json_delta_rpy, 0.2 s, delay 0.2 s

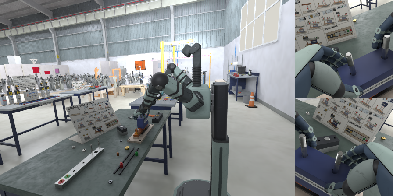R 478 21 139, 0 56 -83, 100 0 0, 53, tips 13 6 105, 18 71 106, 4 72 106, -11 72 102. L 481 109 137, 0 -56 -83, -100 1 -1, 53, tips 12 -5 105, 17 -70 105, 2 -71 106, -11 -71 102. Base. Camera 46 1199 518, 31 -93 -19, -95 -31 -6

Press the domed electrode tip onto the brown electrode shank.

{"right": {"position": {"x": -0.5, "y": -29.3, "z": 29.9}, "rotation": {"roll": -6.6, "pitch": 0.0, "yaw": 0.1}, "grip": 0.87, "thumb": {"thumb_x": 0.0, "thumb_y": -2.4, "thumb_z": 1.0}, "index": {"index_x": 0.1, "index_y": 4.2, "index_z": 0.8}, "middle": {"middle_x": 0.0, "middle_y": 3.6, "middle_z": 1.0}, "ring": {"ring_x": 0.0, "ring_y": 4.7, "ring_z": 0.1}}, "left": {"position": {"x": -1.4, "y": 30.3, "z": 29.8}, "rotation": {"roll": 7.2, "pitch": -0.3, "yaw": 0.4}, "grip": 0.87, "thumb": {"thumb_x": -0.6, "thumb_y": 1.9, "thumb_z": 1.0}, "index": {"index_x": 1.0, "index_y": -4.1, "index_z": 0.1}, "middle": {"middle_x": 1.0, "middle_y": -4.6, "middle_z": 0.0}, "ring": {"ring_x": 0.0, "ring_y": -4.0, "ring_z": 0.0}}}
